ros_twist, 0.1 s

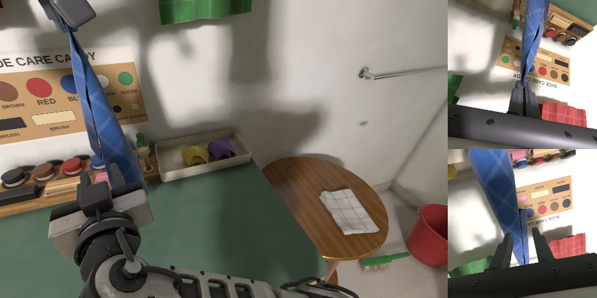R 420 143 1010, 94 33 -6, -33 94 0, 34. L 507 143 1227, 72 25 -64, -33 94 0, 2. Base. Head -10 37. Camera 126 -15 1265, 79 -14 -60, -17 -99 0

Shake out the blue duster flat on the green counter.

right_twist: {linear: {x: 0.024, y: 0.016, z: -0.030}, angular: {x: 0.02, y: 0.09, z: 0.08}}
right_gripper: {position: 0.044}
left_twist: {linear: {x: 0.000, y: 0.000, z: 0.000}, angular: {x: 0.00, y: 0.00, z: 0.00}}
left_gripper: {position: 0.003}
cmd_vel: {linear: {x: 0.000, y: 0.000}, angular: {z: 0.00}}
head: {pan: 0.00, tilt: 0.00}
